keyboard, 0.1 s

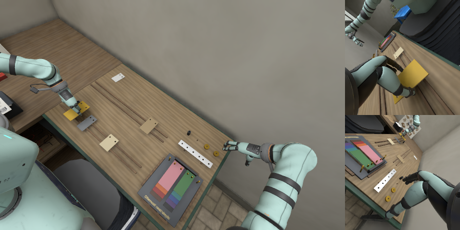R 316 573 177, 0 100 0, -79 0 61, 81, tips 13 -10 103, 18 89 104, 3 90 105. L -381 670 397, 0 100 -1, -79 1 61, 35, tips 12 -5 105, 13 -69 105, 6 -37 55. Base. Camera 1599, 10 85 51, 99 -11 0

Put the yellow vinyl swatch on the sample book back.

L> d20 r2 s12 x15
